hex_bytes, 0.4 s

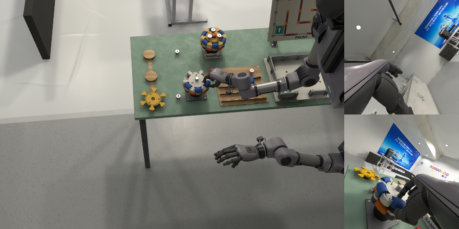R 216 1633 1172, -37 91 18, -73 -40 55, 11, tips 15 28 124, 22 65 125, 5 45 63, -12 43 56, -28 41 51. L 248 1461 641, -70 65 -31, 70 71 -7, 96, tips 15 12 123, 26 -105 124, 5 -106 125, -16 -106 122, -40 -102 103. Base. Camera 2556, 1 86 51, 100 -1 0

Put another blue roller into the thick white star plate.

800800800800800800DCC7EC78681980D880822800800800800800800800800800800800800800800800000800800800800800800800800800800800800800800800800800800
